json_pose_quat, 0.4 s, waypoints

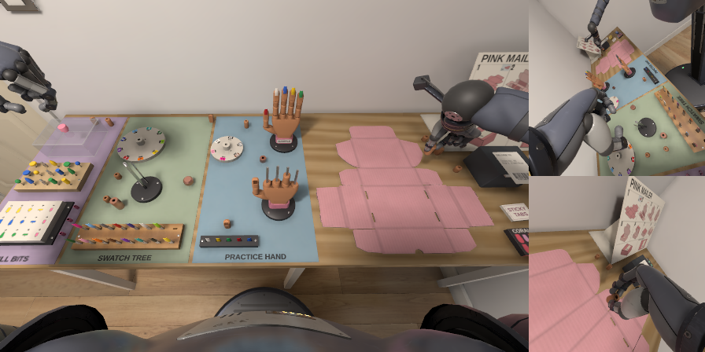R 529 -464 134, 1 0 -100, 47 -88 1, 10, tips 15 34 125, 24 58 125, 6 61 125, -10 41 60, -21 40 55. L 440 409 324, 0 0 -100, -9 100 0, 14, tips 17 -26 106, 17 -68 108, 7 -44 74, -10 -40 66, -21 -39 60. Base. Head 0 56. Camera 121 0 590, 56 0 -83, 0 -100 0
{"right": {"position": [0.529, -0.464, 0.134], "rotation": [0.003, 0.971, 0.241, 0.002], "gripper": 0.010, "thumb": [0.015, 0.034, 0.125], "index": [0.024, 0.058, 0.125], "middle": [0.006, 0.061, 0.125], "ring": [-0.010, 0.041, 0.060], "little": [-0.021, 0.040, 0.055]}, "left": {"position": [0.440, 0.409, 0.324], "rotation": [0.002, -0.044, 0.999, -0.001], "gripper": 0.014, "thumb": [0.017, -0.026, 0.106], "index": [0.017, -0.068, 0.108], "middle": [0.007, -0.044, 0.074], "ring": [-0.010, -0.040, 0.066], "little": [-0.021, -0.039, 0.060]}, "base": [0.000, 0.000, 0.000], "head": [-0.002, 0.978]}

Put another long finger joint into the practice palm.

{"right": {"position": [0.495, -0.350, 0.162], "rotation": [0.000, 0.939, 0.344, -0.001], "gripper": 0.000, "thumb": [0.015, 0.039, 0.123], "index": [0.023, 0.056, 0.125], "middle": [0.006, 0.059, 0.124], "ring": [-0.011, 0.041, 0.060], "little": [-0.021, 0.040, 0.054]}, "left": {"position": [0.440, 0.409, 0.323], "gripper": 0.015, "thumb": [0.017, -0.027, 0.106]}}
